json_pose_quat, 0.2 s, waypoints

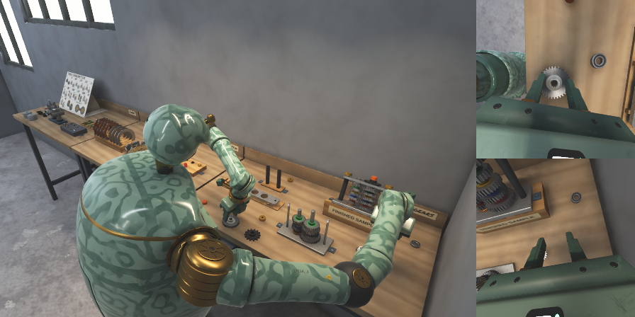R 720 -233 959, 47 19 -86, 38 -93 0, 41. L 347 186 883, -9 34 -94, 98 21 -1, 41. Base. Camera -52 -618 1648, 42 76 -49, 87 -49 -2
{"right": {"position": [0.720, -0.233, 0.959], "rotation": [0.049, -0.947, -0.187, -0.258], "gripper": 0.041}, "left": {"position": [0.347, 0.186, 0.883], "rotation": [0.142, -0.618, -0.766, -0.107], "gripper": 0.041}, "base": [0.000, 0.000, 0.000]}

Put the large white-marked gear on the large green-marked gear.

{"right": {"rotation": [0.049, -0.946, -0.188, -0.258]}, "left": {"position": [0.347, 0.185, 0.876], "rotation": [0.141, -0.619, -0.765, -0.107]}}
